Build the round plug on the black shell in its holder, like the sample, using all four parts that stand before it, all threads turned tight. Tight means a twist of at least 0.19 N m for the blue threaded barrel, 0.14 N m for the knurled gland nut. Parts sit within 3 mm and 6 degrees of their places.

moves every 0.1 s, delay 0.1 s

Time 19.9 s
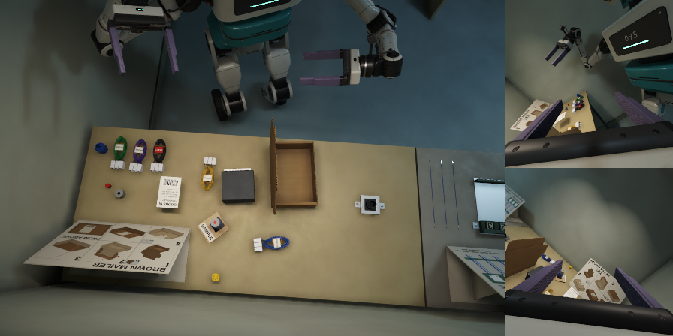C575 R435696366522523405415457470128e380744427 L542734395403521509517541589128e621757453

hold
R500497500 L500498500
R500491500e500492500 L500491500e500491500
R500484500e501485499 L500483500e500483500
R500478500e499478500 L500478500e500479500
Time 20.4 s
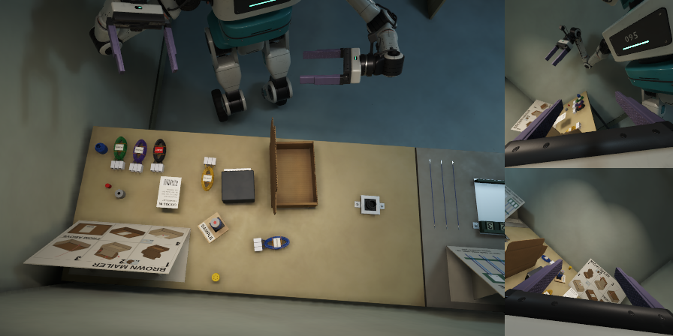C575 R435693366522523405415457470128e379742427 L542731395403521509517541589128e621755453

R500475500e497473502 L500476500e500478499
R500476500e498475502 L500476500e500478499
R500479500e500479500 L500479500e500479500
R500481500e501481499 L500481500e500480501
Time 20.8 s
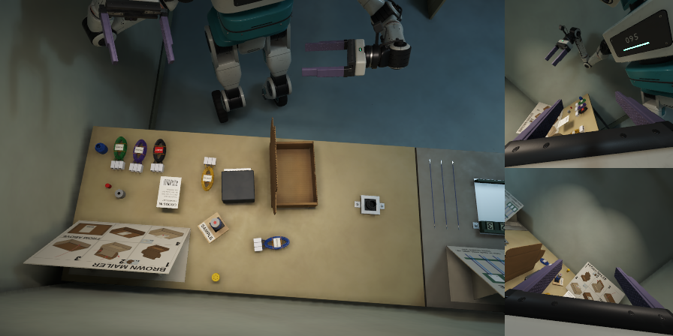C575 R435682366522523405415457470128e379731428 L542721395403521509518541589128e621745453

R500480500e500481500 L500480500e500480500
R500480500e500481500 L500480500e500480500
R500485500e502486498 L500484500e500482502
R500493500e503494497 L500492500e500489502
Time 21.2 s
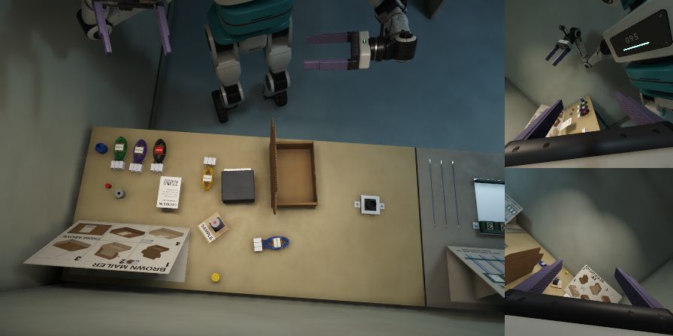C575 R435673366522523405415457470128e379722427 L542712395403521509517541589128e621736453

R500498500 Le500496501
hold
hold
hold
B501500503
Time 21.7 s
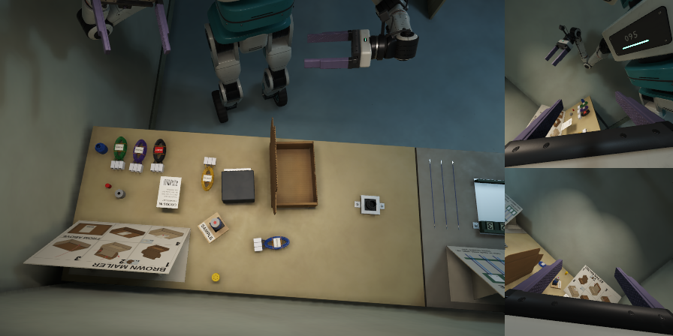C575 R435673367522523405415457470128e380721427 L542711395403521509517541589128e621733453

B504500511
B508500521
B511500531
R502500499 B514501539
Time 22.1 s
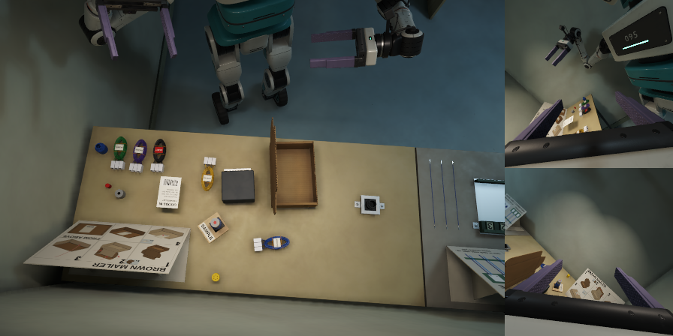C575 R441672361526523406416457466128e382720421 L547711395402521505513541590128e622733456

L501500501 B518501548
R501500499 B521501555
B523501562
R501500499 B524501568
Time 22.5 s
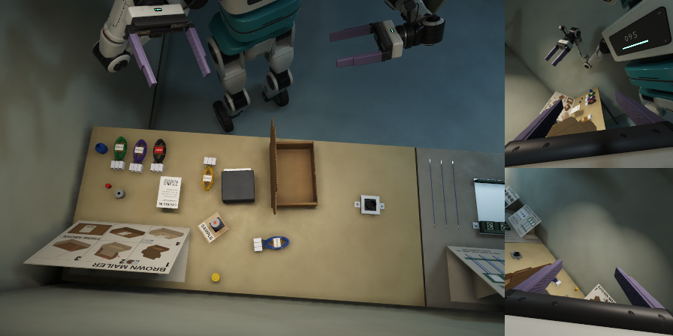C575 R466673346541523411423457453128e396720397 L565711396403521489499541591128e629733467

L501500500 B526502572
B527502575
B528502577
B529502578
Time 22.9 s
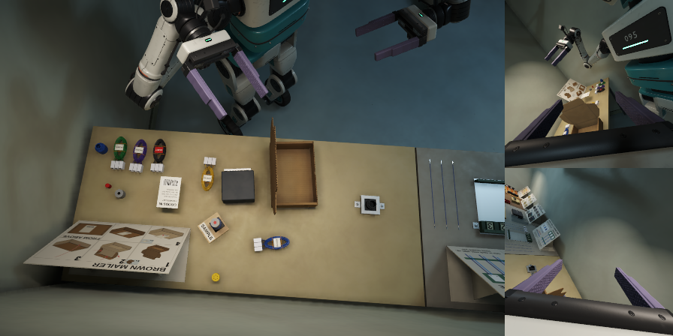C575 R504672330560523423435457437128e424720366 L589711401408521468478541589128e635733485

R500500501 B528502578
B527502576
B527502573
B526502569
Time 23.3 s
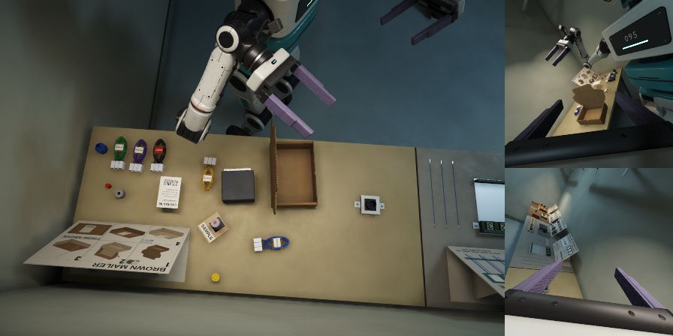C575 R552673324578523442454457422128e470720334 L615711415420521444456541580128e638733510

B523502564
B520501558
R498499501 B518501550
B516500542
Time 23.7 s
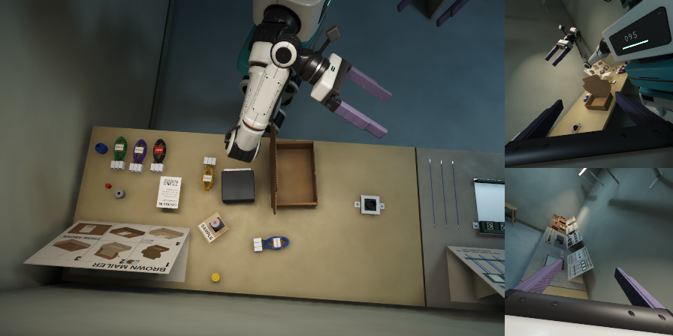C575 R582673327586523455468457416128e496720324 L629711427430521432443541571128e636733523

B512500534
B509500524
R498499500 B505500514
R498500499 L499500499
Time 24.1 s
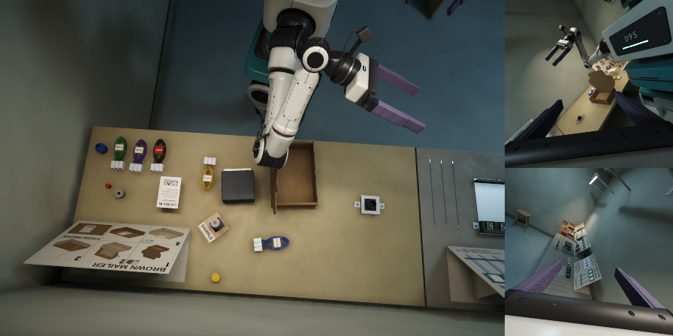C575 R599672330590523464476457413128e516720319 L637711435437521426437541566128e634733532

R498500499 B502500495
B505500485
B509500476
L501500499 B512500467
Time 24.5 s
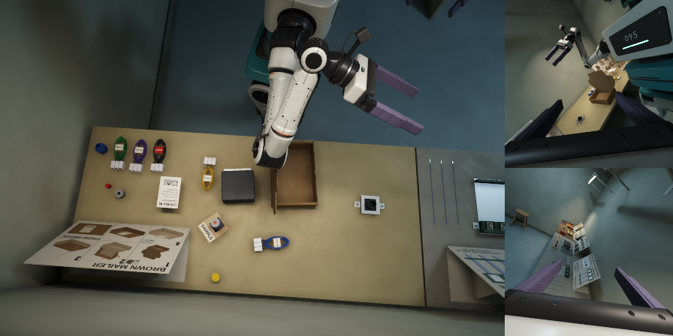C575 R596672328589523461473457414128e516720319 L637711431435521427439541567128e636733530

R500500499 L500500499 B515500459
R499500499 B517499451
L500500499 B519499443
B522499437
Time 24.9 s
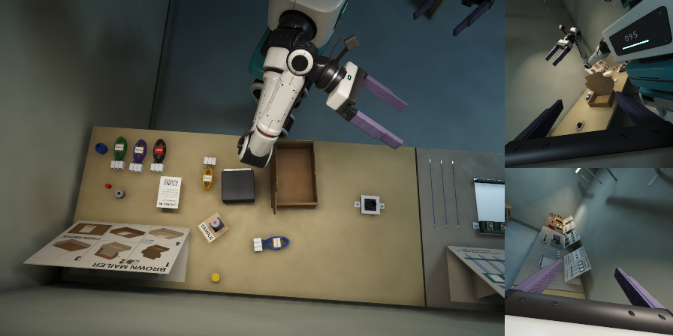C575 R585672319583523449462457418128e505721321 L639711415425521437448541575128e650733515

B524498432
R500500500 B525498427
B526498424
B526498422
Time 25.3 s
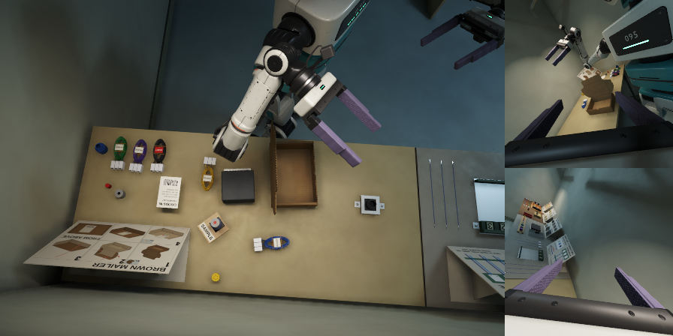C575 R564672307570523433445457428128e487721326 L638711389413521455466541585128e670733485

B527498421
B527498422
L499500499500500500500 B526498423
B525498426
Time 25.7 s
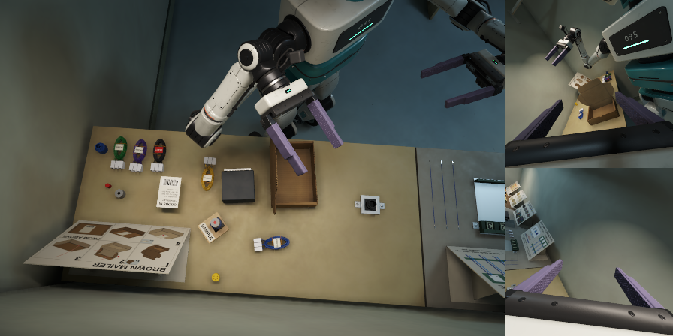C575 R538672299552523418429457444128e468721336 L630711361405521477488541590128e684733446

R499500500 B524499429
B523499434
L501500501 B521499440
B518499447
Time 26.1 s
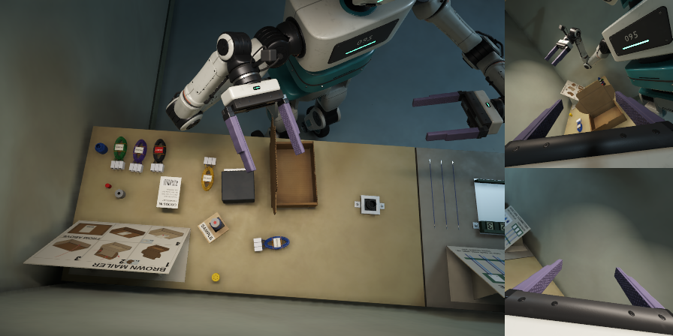C575 R514672298533523408419457460128e454721350 L617711339402521499507541591128e688733409

B515499454
B513499462
R501500500 B510500471
L501500500 B507500481
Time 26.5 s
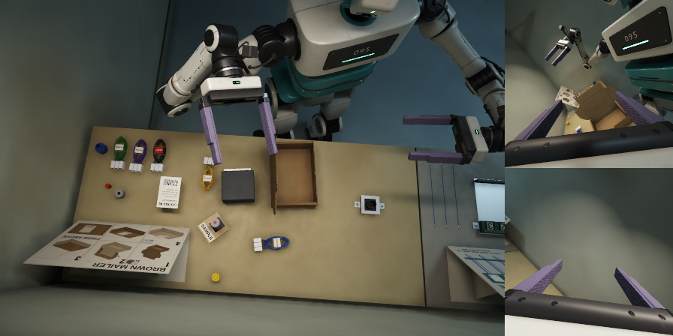C575 R499672300520523405414457472128e446721360 L606711327403521512520541589128e687733385

B504500490
R501500500
L501500500
hold
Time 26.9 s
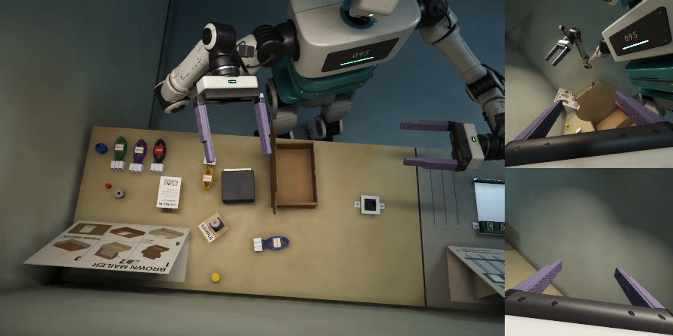C575 R496673300518523404413457474128e444721363 L605711324403521514522541589128e686733378

L500500500
R500500500
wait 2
R496505492501501499488 L505502500501498497500
R491511483503502498477 L511505501503496494500
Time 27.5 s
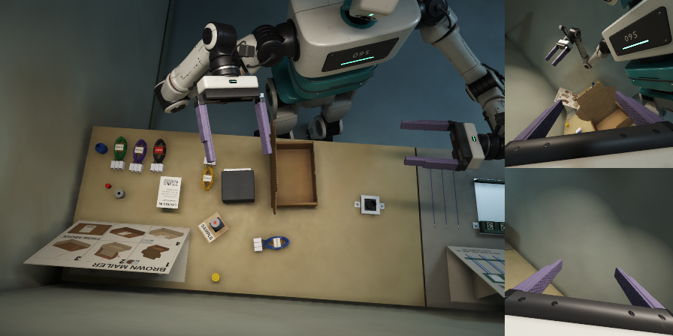C575 R496673300517523404413457474128e444720363 L605711324403522514522541589128e686733379

R487520474505503496500 L518508501505493491500
R484529468507504495475 L524510502506491489500
R485536468507505495500 L526511502506490488500
R488541471507505495488 L527512502506489487500
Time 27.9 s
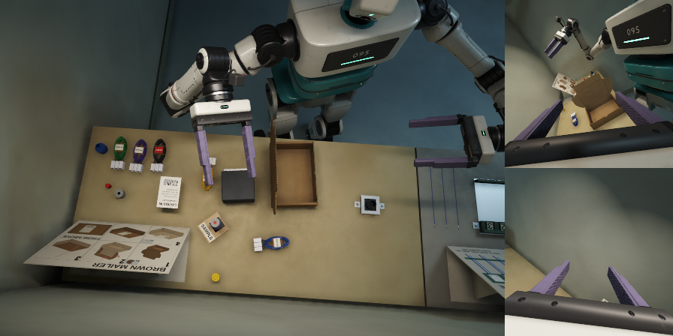C575 R490683288515530406410465475093e446728363 L614715325406535504516531594128e692729384

R491545474507506495500 L528512502506487488500
R493548477507506496489 L528511502506487489500
R495549481507506495500 L528511502505486490500
R496550484507506495488 L528511501504486490500
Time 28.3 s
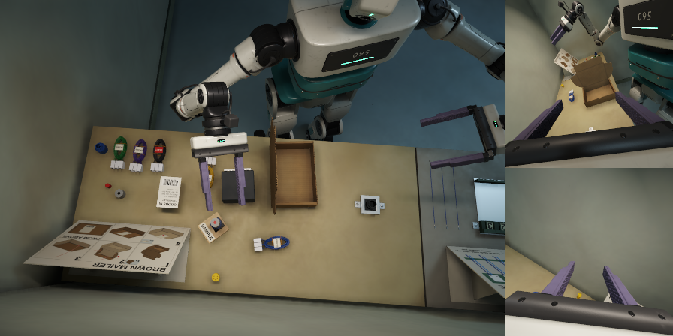C575 R487704277509539409406474479070e451740365 L626720326415551491501520598128e699724394

R497550485507507495500 L529511501504485491500
R497551485507507495500 L529511501503484492500
R496550483506507496500 L529510502503484492500
R494548481506508496500 L529509502502484493500
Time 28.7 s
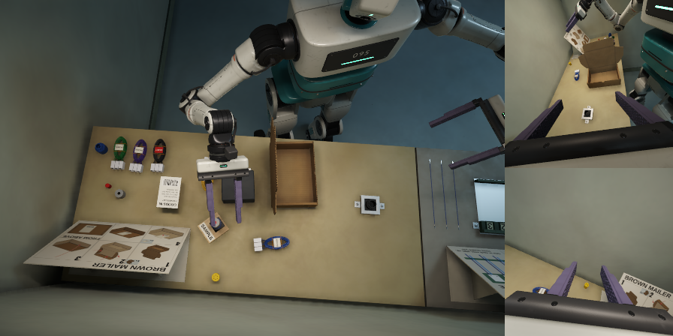C575 R485726269504548413402484487058e456750369 L639725326427563474480516597128e704719406

R492546478506508496500 L529510501501483494500
R491545476506508496500 L529510501501483495500
R491545475506508496500 L529509501500483496500
R491545475506508496500 L529509501499483496500
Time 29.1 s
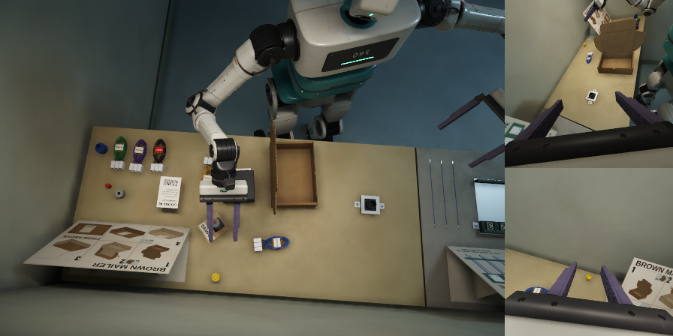C575 R482747259496557418400491498058e460755370 L652729327442569458457517588128e707713420

R490545476505508496500 L530508502499482497500
R490545476505508496500 L530508502498482498500
R491544476504508497500 L530508501497483499500
R491544475504508497500 L530508501496483500500
